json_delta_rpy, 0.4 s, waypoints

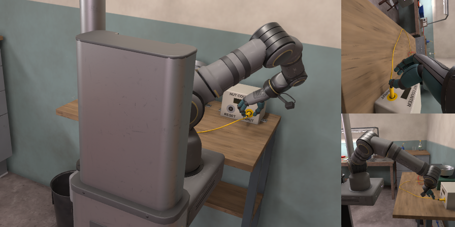R 515 -79 873, 44 17 -88, -43 90 -4, 23, tips 13 21 105, 17 57 105, 3 57 105. Base. Camera -707 -319 1381, 84 37 -40, 43 -90 7

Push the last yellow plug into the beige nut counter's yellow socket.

{"arm": {"position": {"x": -37.1, "y": -28.5, "z": 26.5}, "rotation": {"roll": -7.5, "pitch": 18.4, "yaw": -1.6}, "thumb": {"thumb_x": 0.2, "thumb_y": -0.1, "thumb_z": 0.0}, "index": {"index_x": 0.0, "index_y": 0.1, "index_z": 0.0}, "middle": {"middle_x": -0.3, "middle_y": 0.7, "middle_z": 0.3}}, "base": {"forward": 0.0, "left": -0.3, "turn_left": 0.0}}
